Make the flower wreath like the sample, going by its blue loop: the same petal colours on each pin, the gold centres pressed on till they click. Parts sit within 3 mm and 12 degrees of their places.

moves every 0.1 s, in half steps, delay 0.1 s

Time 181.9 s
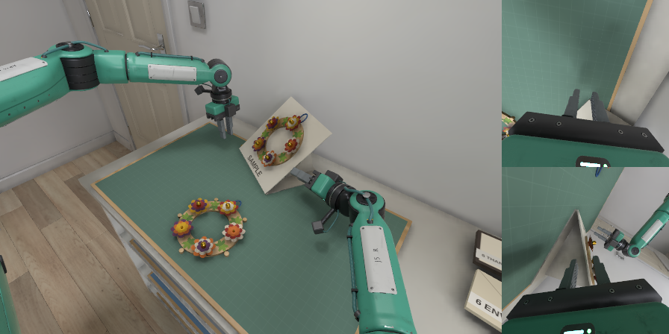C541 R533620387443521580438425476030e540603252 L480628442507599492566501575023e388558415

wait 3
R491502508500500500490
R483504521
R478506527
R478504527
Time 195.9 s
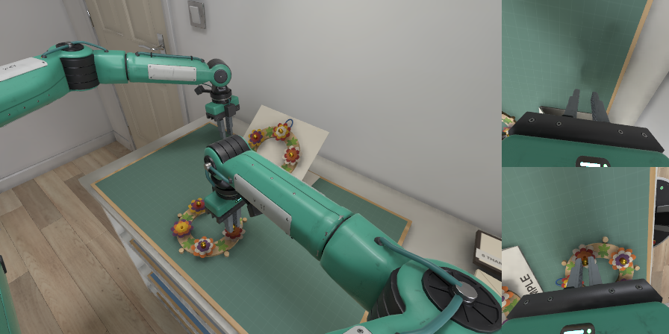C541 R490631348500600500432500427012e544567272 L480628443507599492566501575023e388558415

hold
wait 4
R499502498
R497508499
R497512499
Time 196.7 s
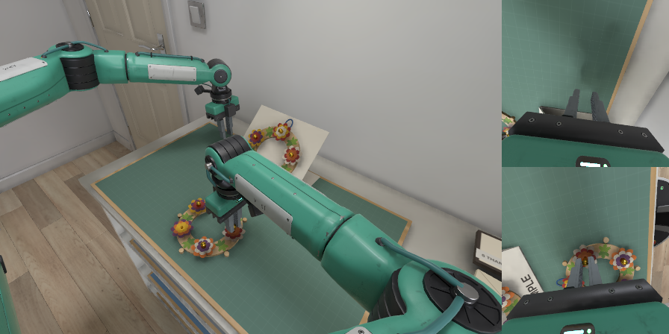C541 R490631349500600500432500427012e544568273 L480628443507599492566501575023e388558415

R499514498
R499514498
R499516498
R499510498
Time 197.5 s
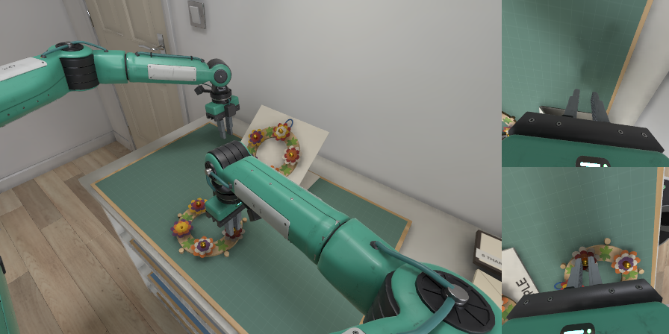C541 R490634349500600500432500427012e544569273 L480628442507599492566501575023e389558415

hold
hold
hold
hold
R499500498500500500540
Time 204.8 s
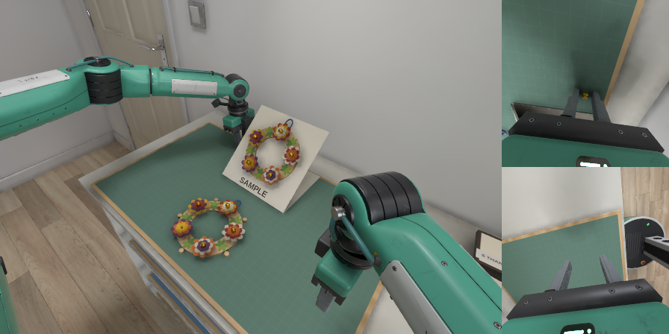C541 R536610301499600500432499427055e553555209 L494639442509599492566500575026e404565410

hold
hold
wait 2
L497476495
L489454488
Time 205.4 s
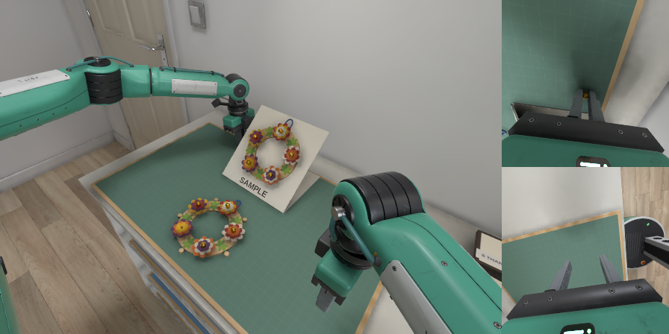C541 R536610301499600500432499427055e553555209 L494639442509599492566500575012e404565410

L469448465
L449460440e434468524
L441476421
L444490407
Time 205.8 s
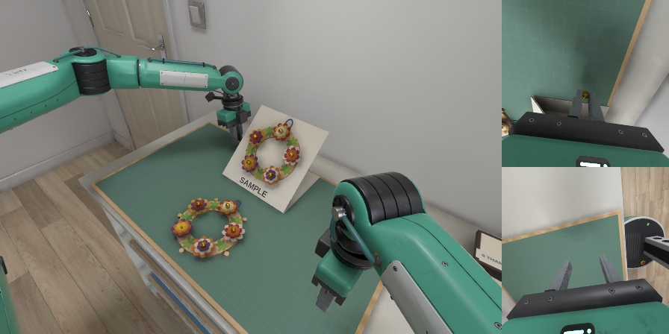C541 R536610301499600500432499427055e553555209 L488630435509599493566500575012e394559414

L450500399
L458500396e461492507
L462500395e472488505
L465498393499500503500
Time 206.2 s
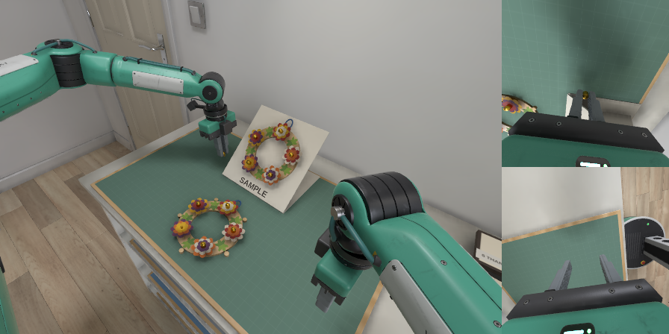C541 R536610301499600500432499427055e553555209 L478629415509599493566500575012e381557417

L465498393
L467500392
L467502392
L467500392e507496500
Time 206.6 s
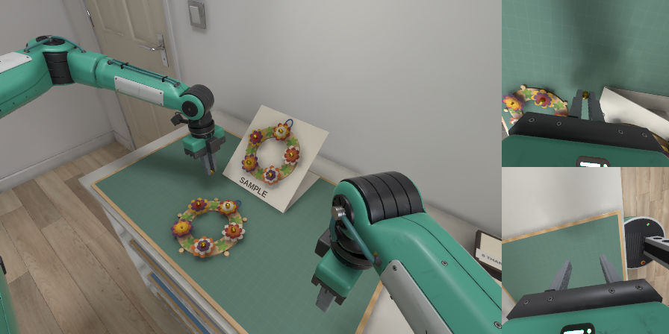C541 R536610301499600500432499427055e553555209 L470629390508599493566500575012e377556417

L467498394
L468498396
L468500396
L469500402
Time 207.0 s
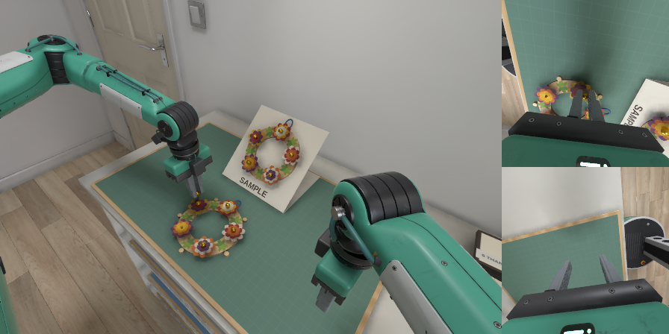C541 R536610301499600500432499427055e553555209 L463629370508599493566500575012e379555417

L474502416e535500495
Re502504503 L478506433e534502493
L485512457
L491514477
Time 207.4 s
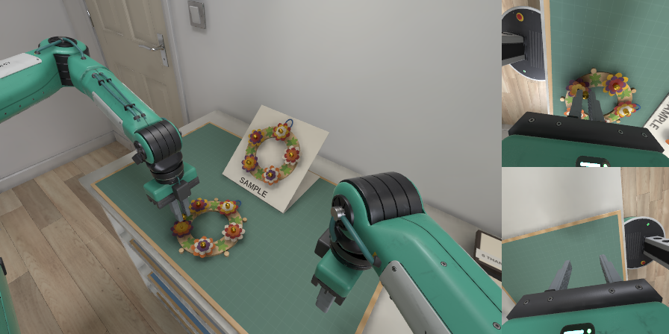C541 R536610301499600500432499427055e553556209 L458630351507599493566501575012e386557416

L494510492
L496504498
hold
L499498498501500502500
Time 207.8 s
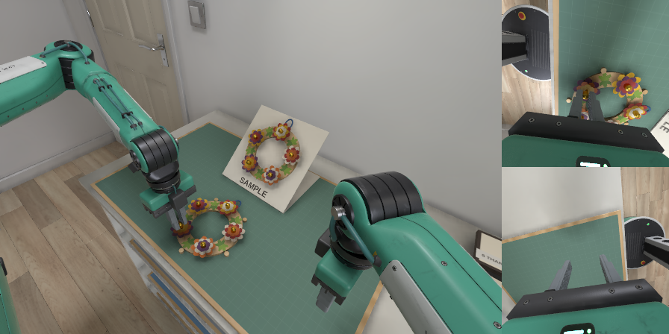C541 R536610301499600500432499427055e553556209 L457632349507599492566501575012e387558416

hold
hold
hold
hold
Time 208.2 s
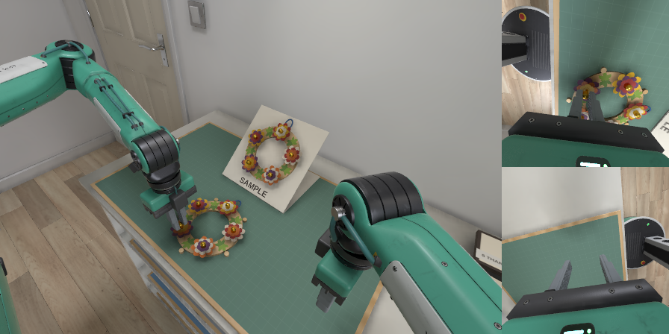C541 R536610301499600500432499427055e553556209 L457632349506600493566501575012e388558416

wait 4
L498500501
hold
hold
hold
L498502501498500497500
L498506504
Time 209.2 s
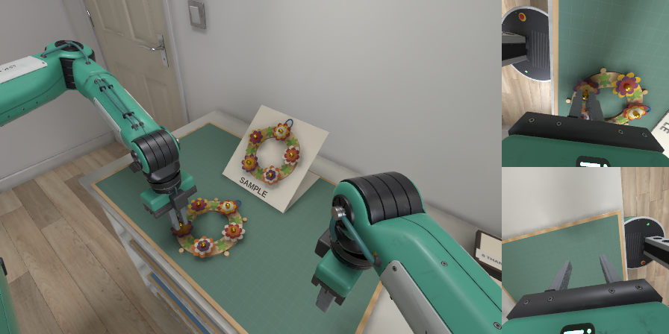C541 R536610301499600500432499427055e553556209 L457632349506600493566501575012e387558416

L497508502499500496500
L498506501
L497510499
L497514499
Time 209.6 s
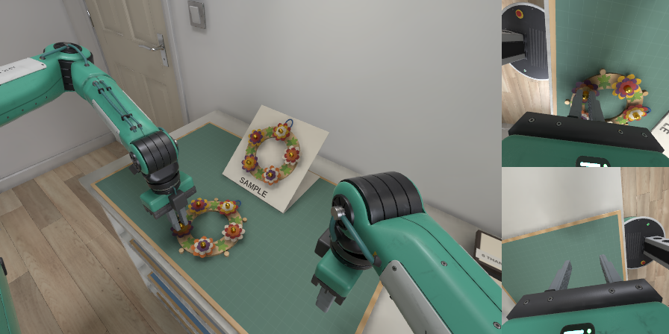C541 R536610301499600500432499427055e553556209 L457634350509599492566500575012e386559416

L497512499
L497510499
L497506499
L497502499
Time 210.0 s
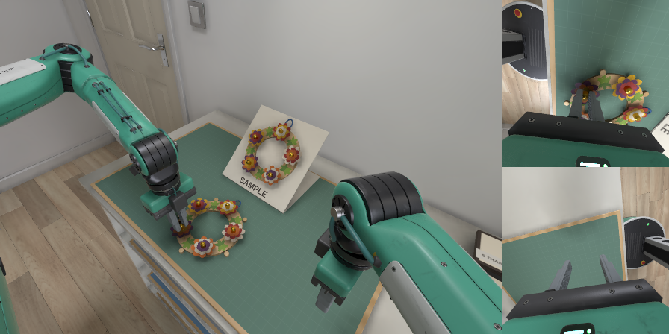C541 R536610301499600500432500427055e553556209 L457634350510599492566500575012e385560416

hold
hold
hold
hold
hold
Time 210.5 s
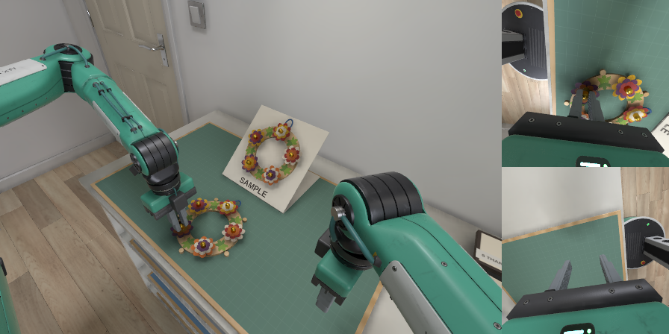C541 R536610301499600500432499427055e553556209 L457634350509599492566500575012e385560416

L497498499
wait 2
R497498499
L499498498500500500540
L499498498500500500540
L498500501500500500534
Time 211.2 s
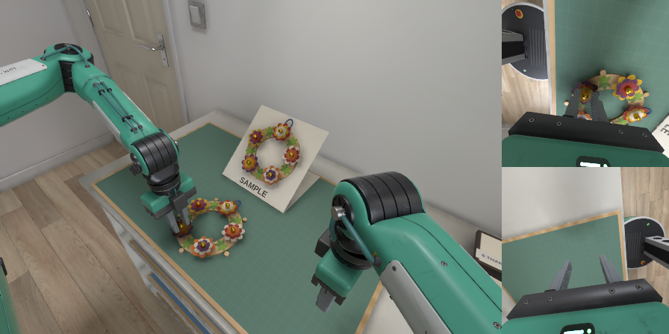C541 R536610301499600500432499427055e553556209 L457634350509599492566500575032e386560416

L498500501
hold
hold
L497490499
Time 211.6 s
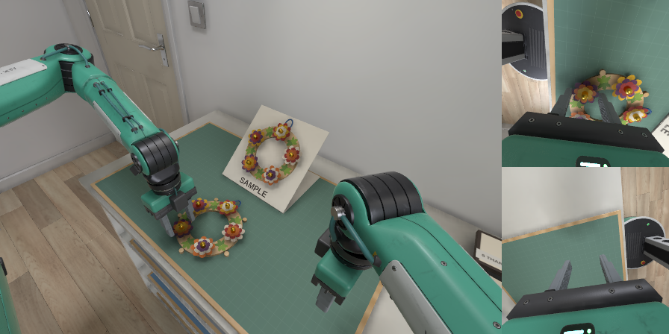C541 R536610301499600500432499427055e553556209 L457634350509599492566500575055e386560416

L496472498
L496448498
L499424498
L501408497
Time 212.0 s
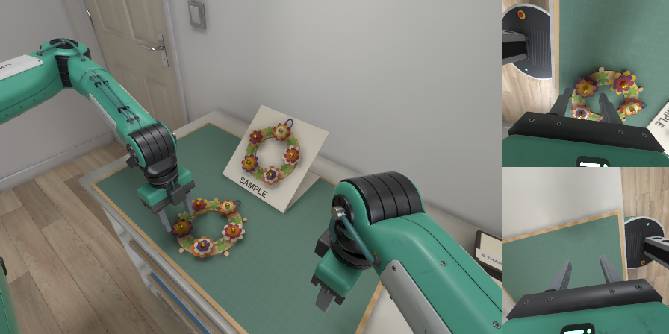C541 R536610301499600500432499427055e553556209 L457624350509599492566500575055e384554416

L499404496e494444499
L493414490
L484434480
L478458474
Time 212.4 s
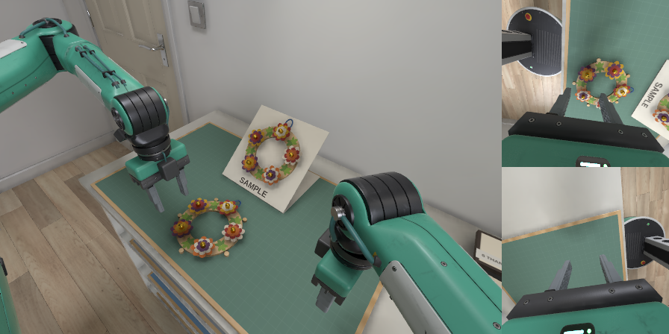C541 R536610301499600500432499427055e553556209 L456608349509599492566500575055e384546416

L479478476
L483492482
L490498490
hold
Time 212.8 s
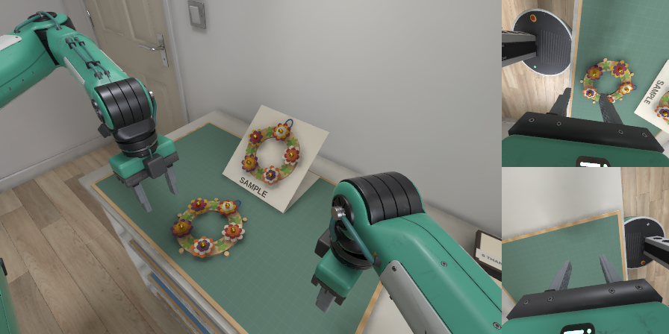C541 R536610301499600500432499427055e553556209 L453604344509599492566500575055e384543415

hold
hold
hold
hold
hold
L499498498
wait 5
L499500498
hold
hold
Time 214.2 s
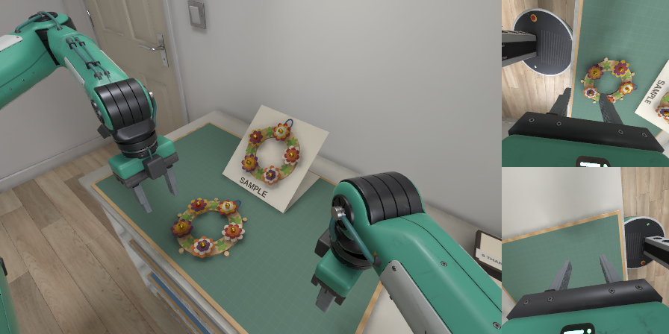C541 R536610301499600500432499427055e553556209 L453604344509599492566500575055e384543415

L497498499
hold
hold
hold
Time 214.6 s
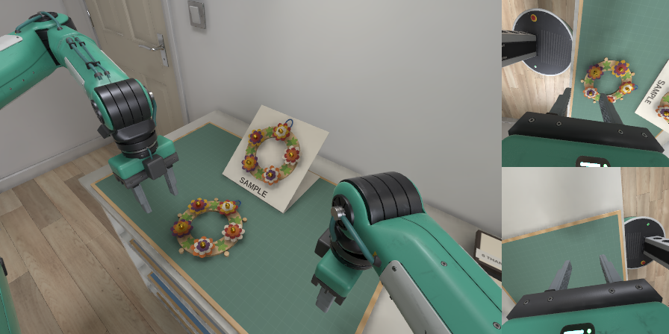C541 R536610301499600500432499427055e553556209 L453604344509599492566500575055e384543415

hold
hold
hold
hold
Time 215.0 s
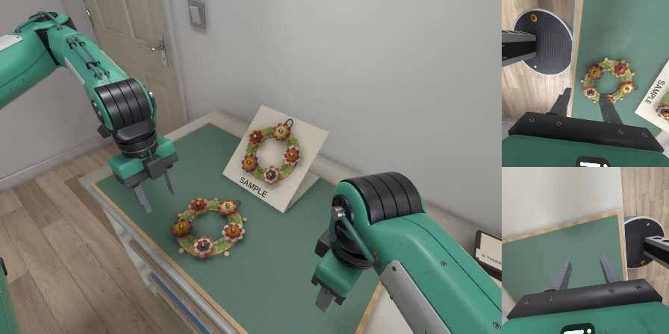C541 R536610301499600500432499427055e553556209 L453604344509599492566500575055e384543415

done
